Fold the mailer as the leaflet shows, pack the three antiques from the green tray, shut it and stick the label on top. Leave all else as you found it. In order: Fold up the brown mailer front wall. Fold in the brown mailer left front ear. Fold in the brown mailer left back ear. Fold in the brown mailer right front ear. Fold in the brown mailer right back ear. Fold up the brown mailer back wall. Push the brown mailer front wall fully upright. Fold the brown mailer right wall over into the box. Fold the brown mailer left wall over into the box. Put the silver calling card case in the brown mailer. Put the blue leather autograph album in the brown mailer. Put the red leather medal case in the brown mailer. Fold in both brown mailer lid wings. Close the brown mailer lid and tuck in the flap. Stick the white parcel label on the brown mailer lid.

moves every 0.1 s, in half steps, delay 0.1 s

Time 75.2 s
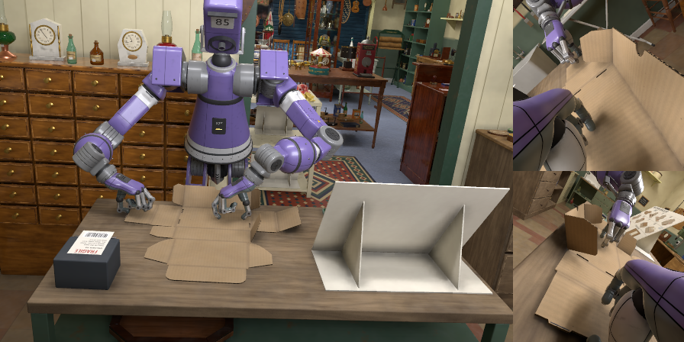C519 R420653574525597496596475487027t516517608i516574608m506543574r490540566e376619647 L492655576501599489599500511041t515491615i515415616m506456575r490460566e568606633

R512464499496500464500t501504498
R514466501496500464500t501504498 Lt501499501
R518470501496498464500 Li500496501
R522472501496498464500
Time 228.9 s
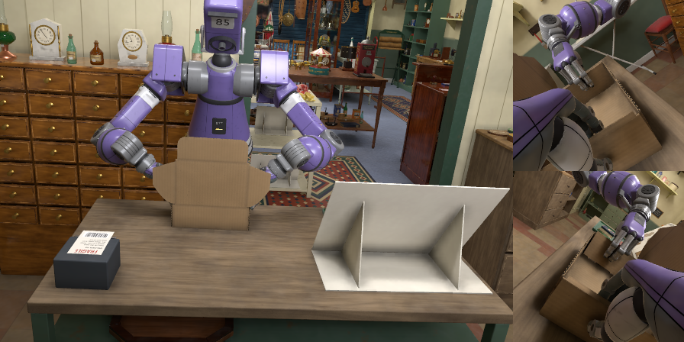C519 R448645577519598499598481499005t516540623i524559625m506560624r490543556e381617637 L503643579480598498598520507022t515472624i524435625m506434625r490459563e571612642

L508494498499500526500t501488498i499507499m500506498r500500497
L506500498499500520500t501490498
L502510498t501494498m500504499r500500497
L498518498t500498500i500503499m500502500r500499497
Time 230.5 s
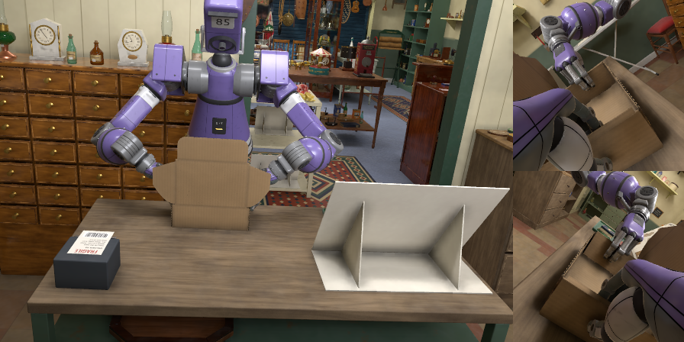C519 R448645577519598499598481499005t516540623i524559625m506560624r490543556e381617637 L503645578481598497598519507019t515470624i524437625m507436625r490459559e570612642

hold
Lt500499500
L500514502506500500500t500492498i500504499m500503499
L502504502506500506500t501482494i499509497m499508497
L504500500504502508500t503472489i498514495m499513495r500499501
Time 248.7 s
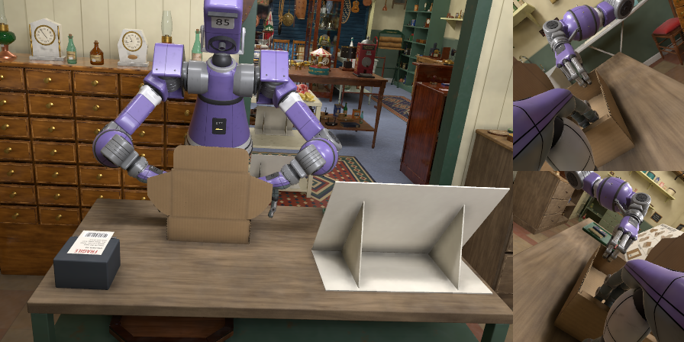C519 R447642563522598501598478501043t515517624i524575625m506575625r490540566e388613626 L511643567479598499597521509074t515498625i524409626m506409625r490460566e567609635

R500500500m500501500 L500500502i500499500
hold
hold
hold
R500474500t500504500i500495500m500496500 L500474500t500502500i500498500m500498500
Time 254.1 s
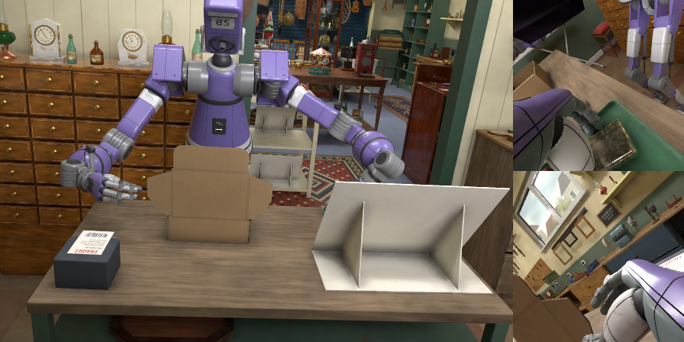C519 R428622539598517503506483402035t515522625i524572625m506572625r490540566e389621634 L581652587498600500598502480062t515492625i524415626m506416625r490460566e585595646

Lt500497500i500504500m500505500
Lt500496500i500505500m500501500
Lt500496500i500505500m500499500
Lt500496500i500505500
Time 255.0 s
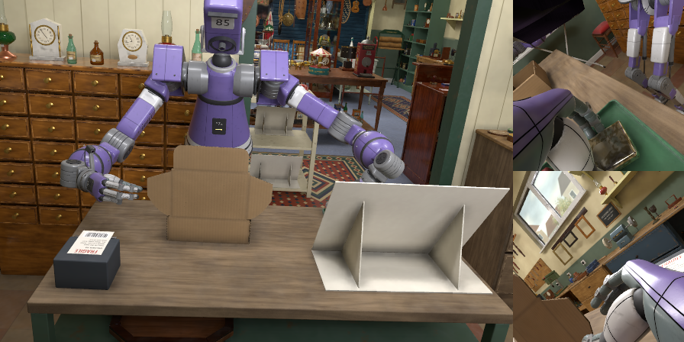C519 R428622539598517503506483402035t515522625i524572625m506572625r490540566e389621634 L582652587498600500598502480050t515486624i524421625m506421625r490460564e585595646

Lt501483498i499511499m500509499r500500497
hold
Lt501482497r500500497
Lr500499497
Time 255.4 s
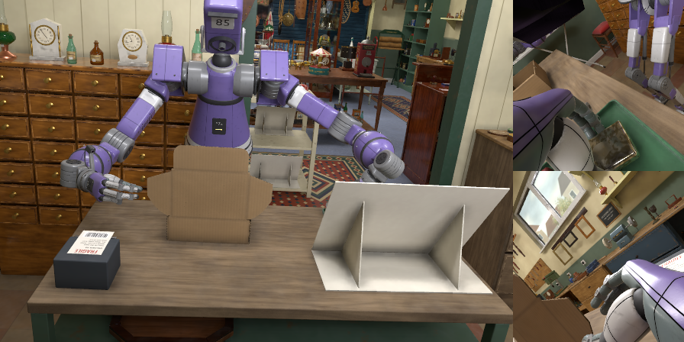C519 R428622539598517503506483402035t515522625i524572625m506572625r490540566e389621634 L581652587498600500598502480049t515486624i523422626m507422625r490460561e585595646

L500492500
L500478500
L500468500m499508498r500499498
L500464500
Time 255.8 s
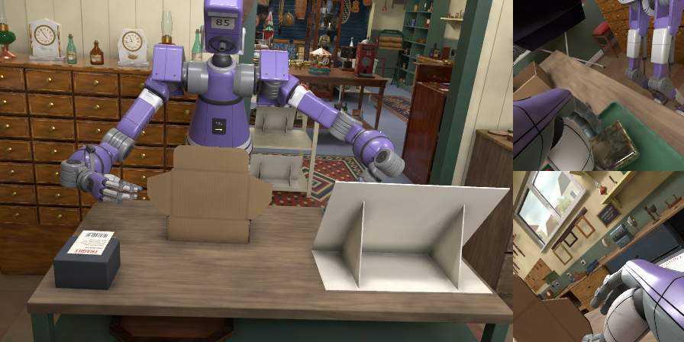C519 R428622539598517503506483402035t515522625i524572625m506572625r490540566e389621634 L581649587498600500598502480049t515486624i523422626m507422625r490459558e586593647

L500472500
Lr500499499
hold
L500500500
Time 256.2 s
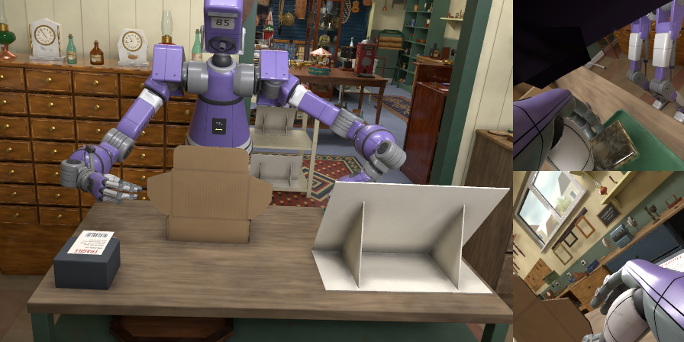C519 R428622539598517503506483402035t515522625i524572625m506572625r490540566e389621634 L581645587498600500598502480049t515486624i523422626m506422625r490457556e587592647

hold
L496474500500498500500
L490432497500496500500
L472420491500486500500
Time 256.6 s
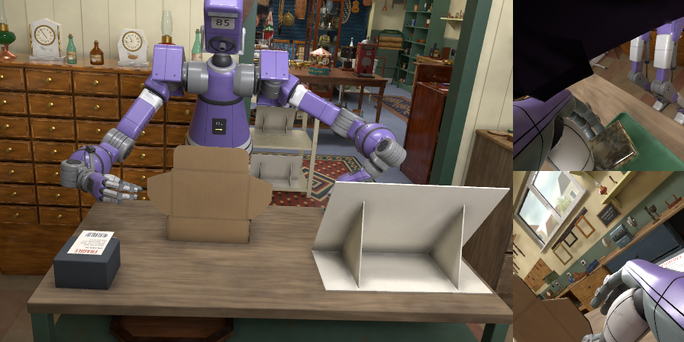C519 R428622539598517503506483402035t515522625i524572625m506572625r490540566e389621634 L580638587498600500598502481049t515486624i523422626m506422625r490457556e588590648

L447442483500472500500e513484519
L429472478502464500500e511494523
L421486478500460502500
L419492476500458502500
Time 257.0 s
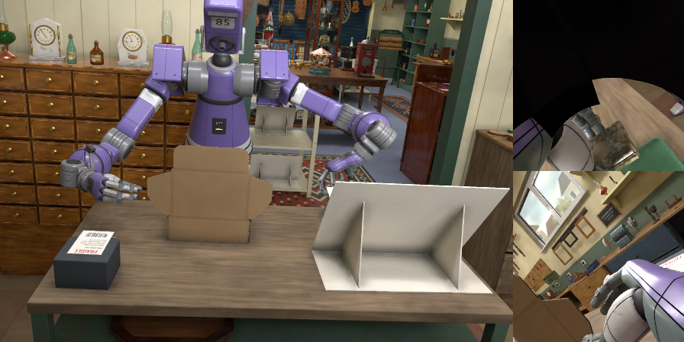C519 R428622539598517503506483402035t515522625i524572625m506572625r490540566e389621634 L567630582499600500600501505049t515486624i523422626m506422625r490457556e590589652

L421492476500458502500
L421494476500460502500
L421496476498460502500
L421496476498460502500
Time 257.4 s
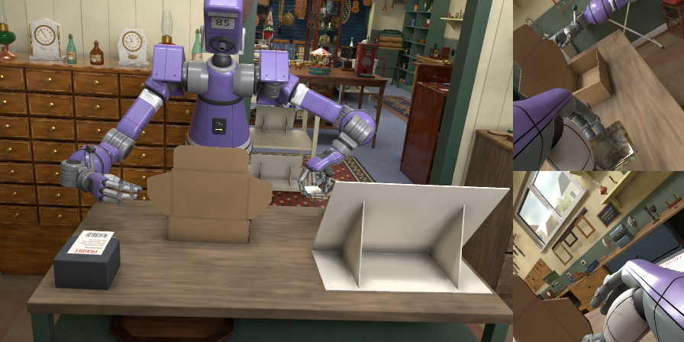C519 R428622539598517503506483402035t515522625i524572625m506572625r490540566e389621634 L550628577499600500594501535049t515486624i523422626m506422625r490457556e590590653

L421494478500460502500
L421494476500460500500
L421494476500460500500
L421494476498460500500
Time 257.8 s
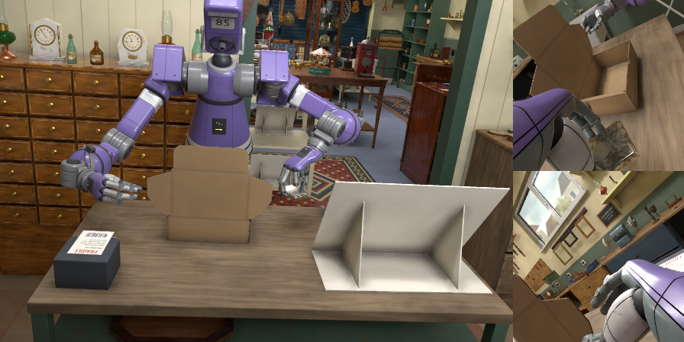C519 R428622539598517503506483402035t515522625i524572625m506572625r490540566e389621634 L533627572499600500579501561049t515486624i523422626m506422625r490457556e587594649

L423494476498460500500t500482498m500509498
L421494476500460502500
L421494476500460502500
L421496478500458500500
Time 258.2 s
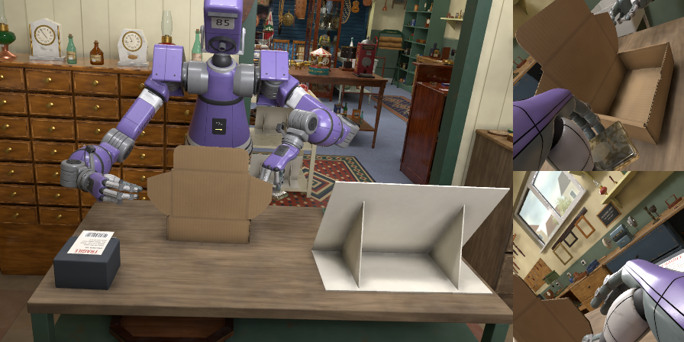C519 R428622539598517503506483402035t515522625i524572625m506572625r490540566e389621634 L516626567499600499558501581049t514486625i523422626m506422625r490457556e579599640

L423498478498460500500
L421500478498460500500
L423504480500460500500e429518446
L423506480500460500500
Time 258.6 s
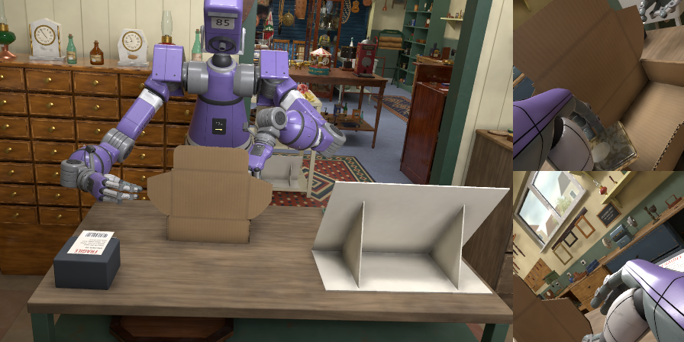C519 R428622539598517503506483402035t515522625i524572625m506572625r490540566e389621634 L500626562499600499531501595049t514486625i523422626m506422625r490457556e565604628

L423508480498462500500
L423514480500462500500
L425524480500462500500
L445544483500472498500
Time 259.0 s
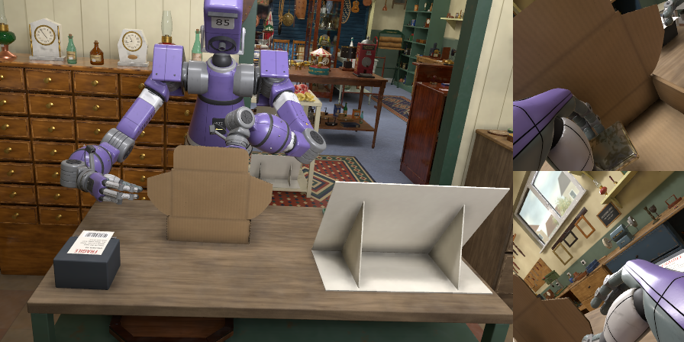C519 R428622539598517503506483402035t515522625i524572625m506572625r490540566e389621634 L484629558499600499503501600049t514486625i523422626m506422625r490457556e546607619

L472570491498486498500
L492586494
L502582496e505524522
L502566498
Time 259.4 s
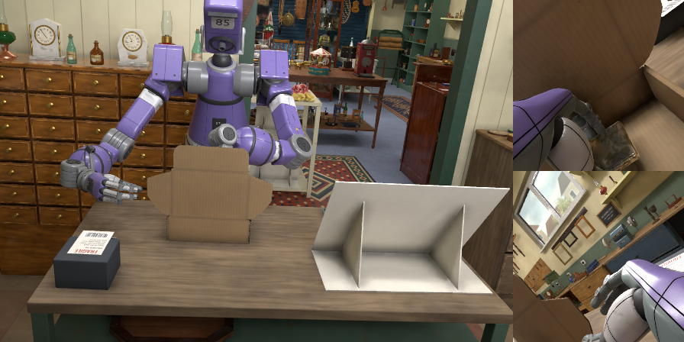C519 R428622539598517503506483402035t515522625i524572625m506572625r490540566e389620634 L480646556501600498497502600049t514486625i523422626m506422625r490457556e541613622

L502548500500500502500
L500530502
L500512500
hold
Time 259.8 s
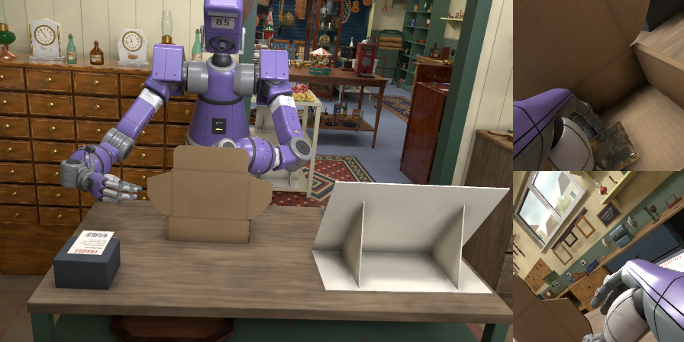C519 R428622539598517503506483402035t515522625i524572625m506572625r490540566e389620634 L480652556500600498497502600049t514486625i523423626m506422625r490457556e542615624

hold
Lt502486498i500507499m500506498
Lt501495500i500502500m500502500
Lt500501500i500499500m500499500
Lt500501500i500498500m500499500
Lt500501500i500498500m500498500
Lt500502500i500498500m500497500
Lt500505500i500494500m500494500r500501502
Lt500506500i500493500m500493500r500501505
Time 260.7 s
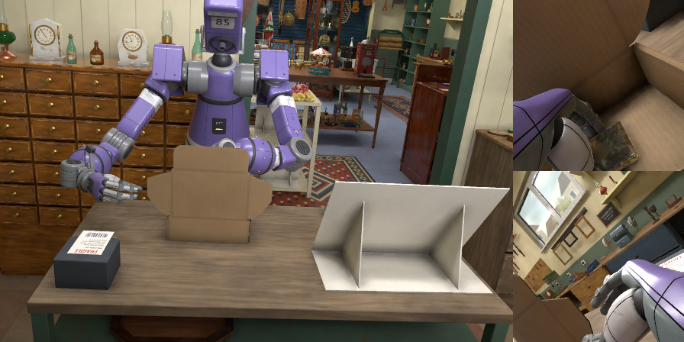C519 R428622539598517503506483402035t515522625i524572625m506572625r490540566e389620634 L480652556500600498497502600055t514489625i523420626m506419625r490457556e542615624

Lt501504500r500501505
Lr500501505
Lr500501505
Lr500501504
